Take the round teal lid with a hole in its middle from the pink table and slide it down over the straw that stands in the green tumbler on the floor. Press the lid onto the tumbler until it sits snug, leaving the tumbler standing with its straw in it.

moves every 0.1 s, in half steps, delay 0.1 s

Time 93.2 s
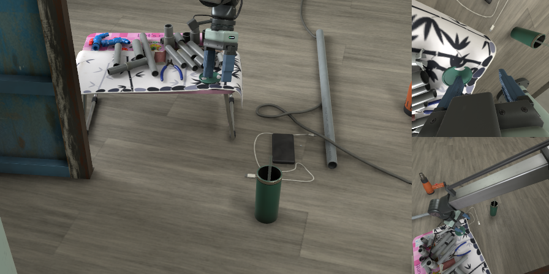C538 R505724602490589456555469423078e502661607

hold
hold
hold
hold
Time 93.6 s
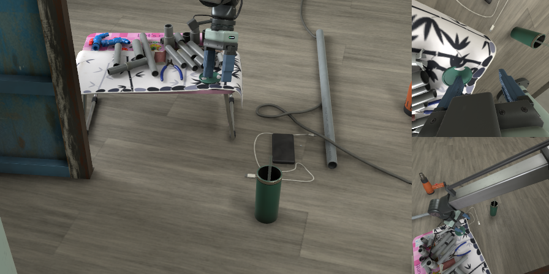C538 R505724602490589456555469423078e502661607

hold
R502502502502500498500
R503502506
R505502507504500499500
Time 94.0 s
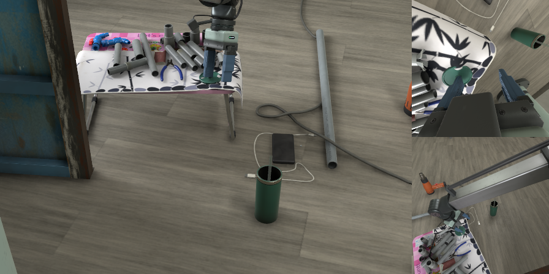C538 R505724602491590457555469423078e502661607

R506504511506500499500
R506504511506500497500
R508504511506498497500
R507504509506498499500
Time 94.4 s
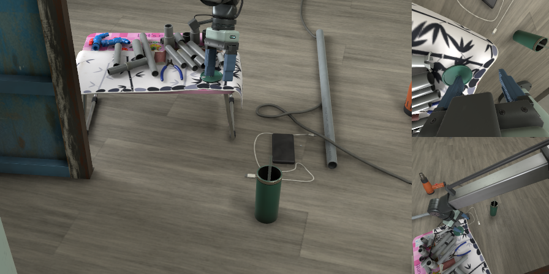C538 R506724604491591460556471422078e502660607

R505504505504500499500
R503502504
hold
hold
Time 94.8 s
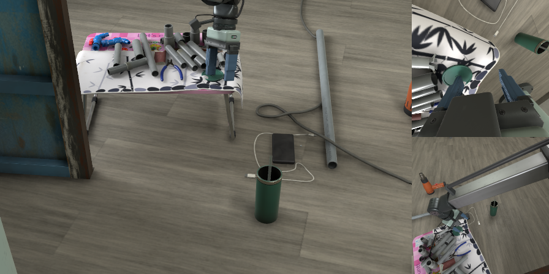C538 R507725605492592462556473422078e503660607

hold
R502502500
R504502501502500498500
R507502503504500497500
R509504505504500497500
R509504505504500499500
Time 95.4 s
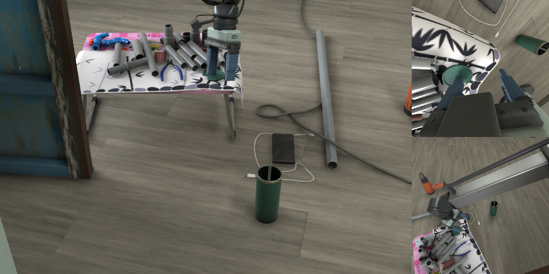C538 R508725606492593464556474421078e503660606

R507504505
R505502503
R502502502500500498500
hold
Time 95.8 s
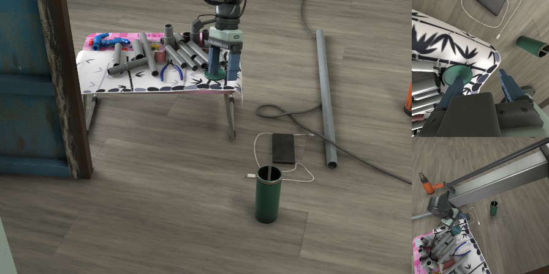C538 R509725606492593465556475421078e504660606

hold
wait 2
R500496500500498500500
R498492500500494502500
R498488500503486504500
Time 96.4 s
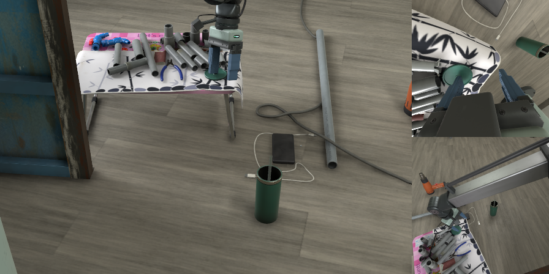C538 R509724607493594466558476422078e504659606

R498486502503478506493
R497488507503472508500
R495494509505466507500
R495498509505464509500
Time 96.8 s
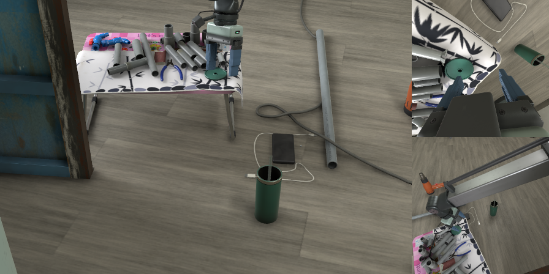C538 R509722608495594467571480433077e503657607

R495500509505464509500
R494502511505464509500
R494504513505464509500
R492504513505464509500
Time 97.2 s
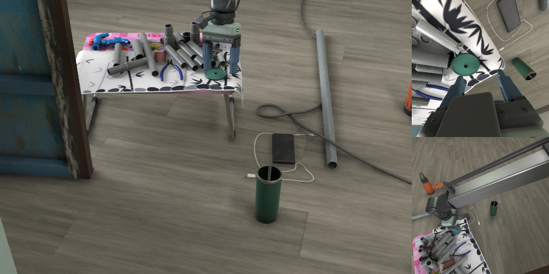C538 R508722610497595469588488454071e501656607

R492504513507464509500
R490504514507464509500
R490506514505468509500
R492504513503474508500
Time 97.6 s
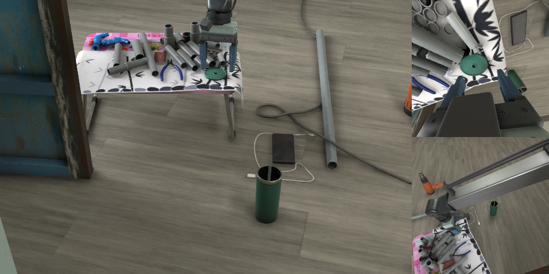C538 R506723613498596473598497480071e498656608

R495504509503478506500
R497502505
hold
R500500500500500500500
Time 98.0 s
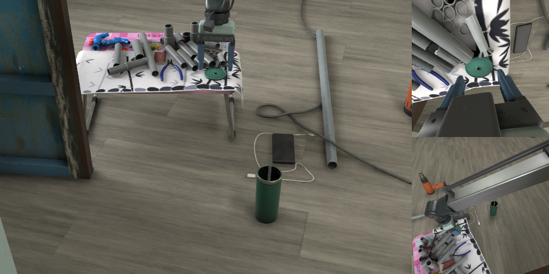C538 R504724614498597474600500492071e497657609

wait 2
R500506500
R500512500
R500516498
R500516498
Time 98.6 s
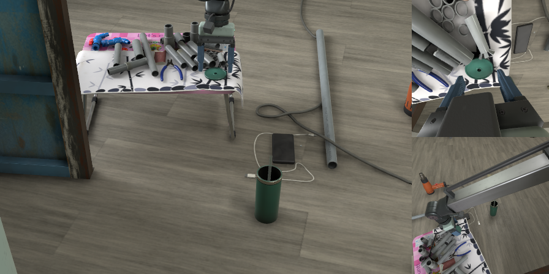C538 R504725614498597474600500492071e497658609

R500514500
R500512500
R500508500
hold
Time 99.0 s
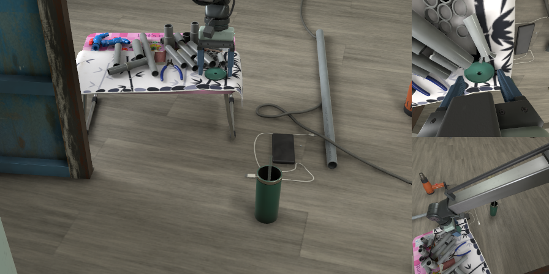C538 R504728614498597474600500492071e497661609

hold
R500500500500500498495
hold
R500500500500500500500
hold
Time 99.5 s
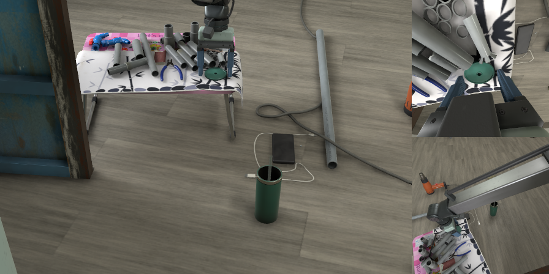C538 R504729614499597474600499492071e497661609

R500500500500500500495
hold
R500500500500500500495
hold
R500500500500500500495
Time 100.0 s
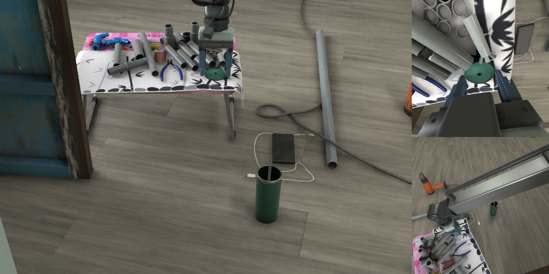C538 R504729614498597474600500492062e497661609

R500494500
R500488500
R500478500
R500470500
R500470500
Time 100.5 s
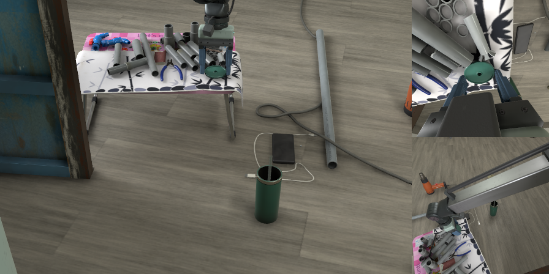C538 R504726614498597474600500492062e497659609

R500478500
R500488500
hold
hold
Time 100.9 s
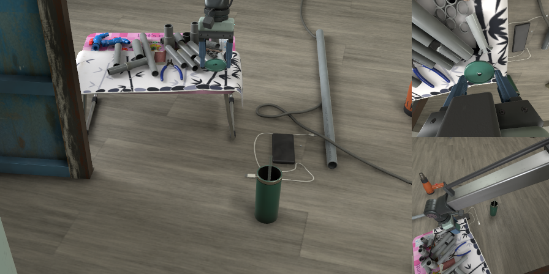C538 R505721614498597474600500492062e497654608

hold
R503494492500504500500
R507486481500510500500
R515476462500520500500
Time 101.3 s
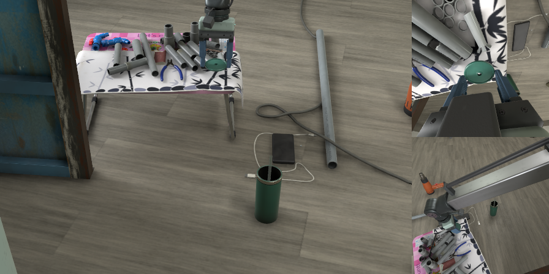C538 R505720613498597474599500490062e497654608

R522472444500530500500
R532476427500538502500
R538484414500544502500
R539494407500548500500
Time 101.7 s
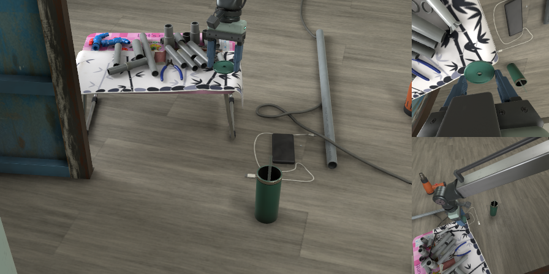C538 R511715600491597476594500467062e504649596

R541502403500548500500
R541508405500546500500
R541508407500548500500
R541510407498548500500
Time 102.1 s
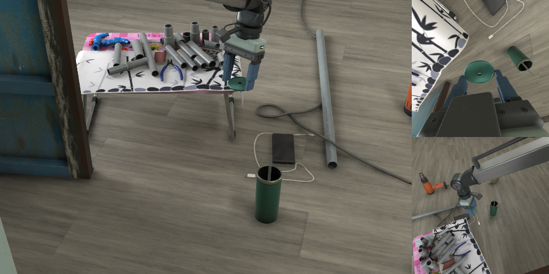C538 R519716579483597481576500435062e516648574

R543514405498548500500
R541518409500548500500
R539522409500546500500
R541524409500548500500
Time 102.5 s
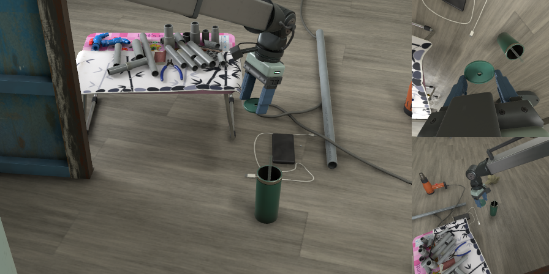C538 R529719559477597488548500412062e527650552

R540526411500548500500
R535524422500542500500
R531520433500534498500
R522514454500524498500
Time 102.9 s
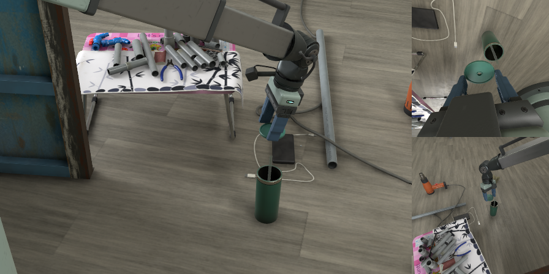C538 R537724541474597496517500401062e536655530

R514510470498516500500
R506504487
R503500495500502500500
hold
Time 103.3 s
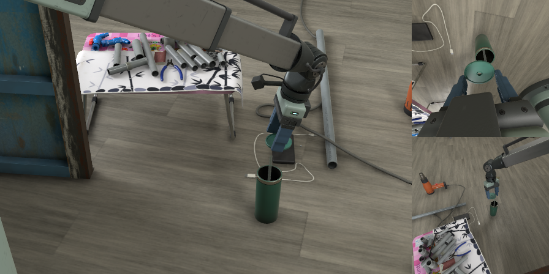C538 R539726536474597498507500400062e539657523

R500500500
R498502500
R491504493500506500500
R484506484500512500500
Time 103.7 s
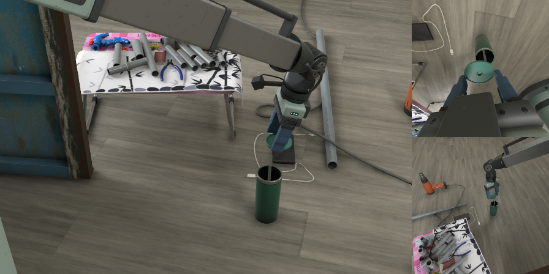C538 R539726536474597498506500400062e539657522

R479510481500516500500
R482516484500518500500
R488520490500516500500
R493522493500510500500
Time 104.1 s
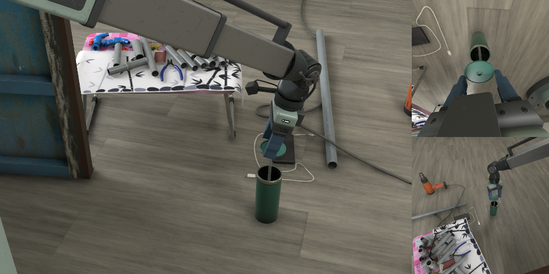C538 R535729532474597502494500400062e536659518

R497514496
hold
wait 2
R498502502
R498506502
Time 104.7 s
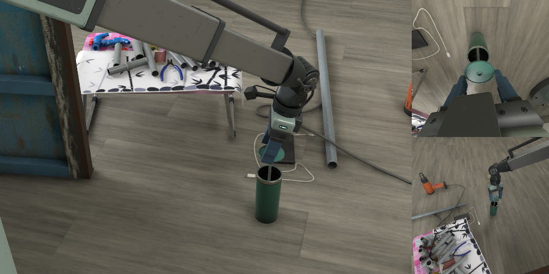C538 R535731531474597502491500400062e535661516

R500510502
R502516500
R500522500
R500528500500500502500
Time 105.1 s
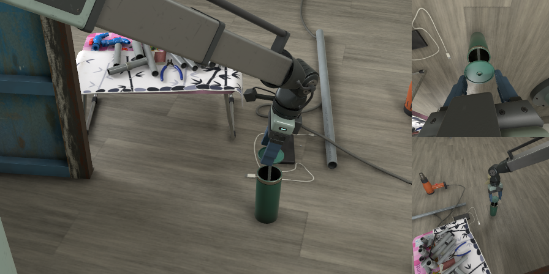C538 R535734532474597502491500400062e535663516

R500530500501500504500
R500530498501500506500
R500532498501500506500
R502530500501500506500
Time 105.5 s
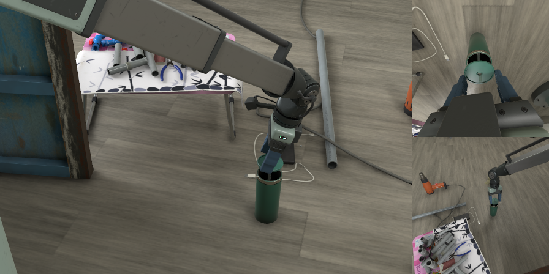C538 R535740532472596503491500400062e536670516

R500524502
R500516500501500504500
R500508500
R500504500500500500510
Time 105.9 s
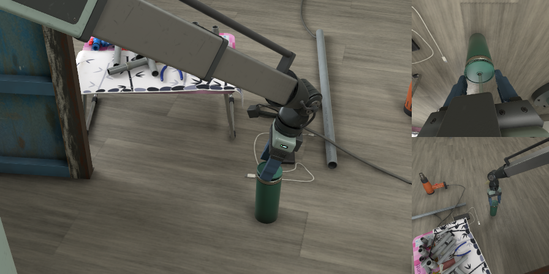C538 R535745532468595503491500400062e539675516

hold
hold
hold
hold
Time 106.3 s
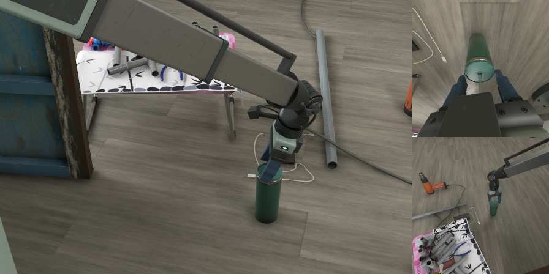C538 R535746532468595503491500400068e539676516

hold
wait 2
R498492500502500512500
R498484498501500522495
R500488500500500516500
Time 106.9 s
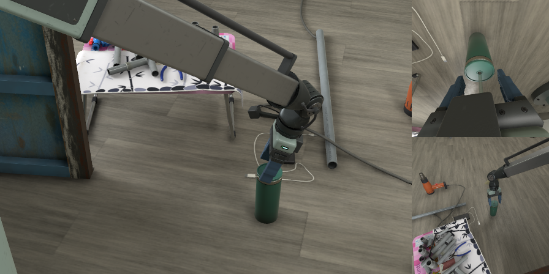C538 R535745532465594503491500400072e540676516

hold
hold
R500500500500500500495
hold
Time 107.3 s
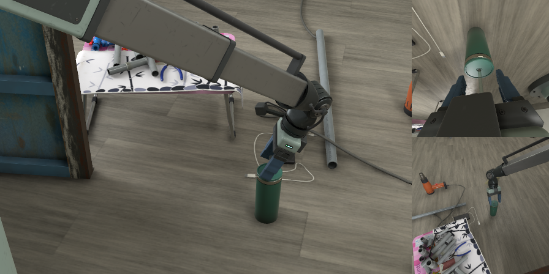C538 R535743532459591503491500400067e544676516

R500500500500500500495
hold
R500500500500500500495
hold
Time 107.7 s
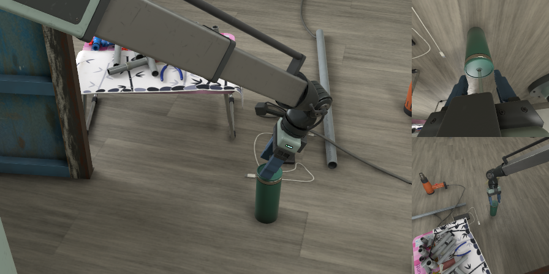C538 R535743532458591504491500400054e544676516

R500500500500500500496
R500506500
R500512500
R500516500
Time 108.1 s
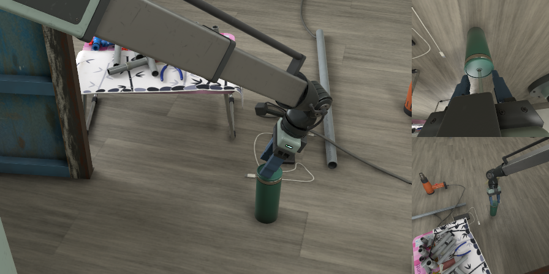C538 R535744532458591504491500400049e544676516

R500516500
R500520498
R500522500
hold
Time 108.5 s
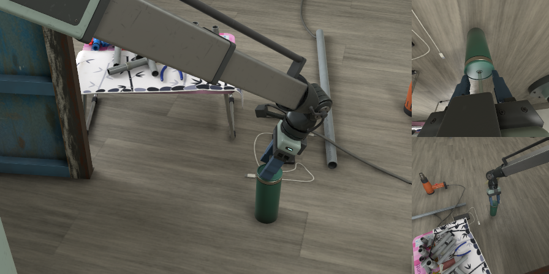C538 R535745532458591504491500400049e544678516

hold
R502500500
R510476499
R526444496
R546424495500502500528
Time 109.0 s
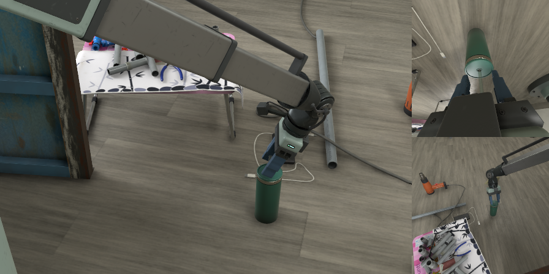C538 R536742531458591503491500400049e545676516

R562426495
R572436494500500500500
R564450493
R548464495
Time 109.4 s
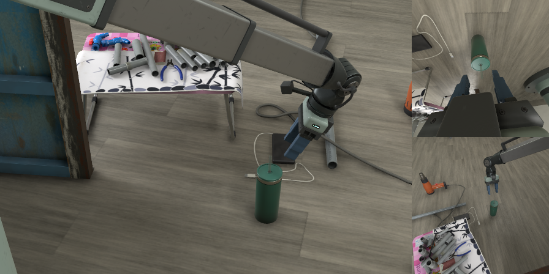C538 R550726530459591504491500400056e556662515

R526484496
R510494499
hold
hold
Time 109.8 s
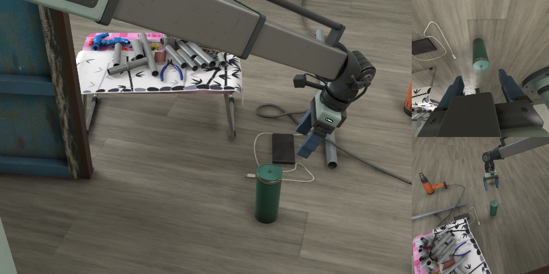C538 R555723530458591504491500400077e562658514

hold
hold
hold
hold
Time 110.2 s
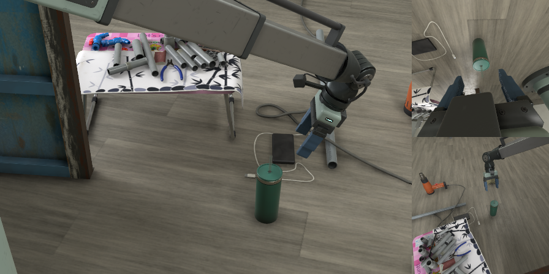C538 R555723530459591504491500400077e562658514

hold
hold
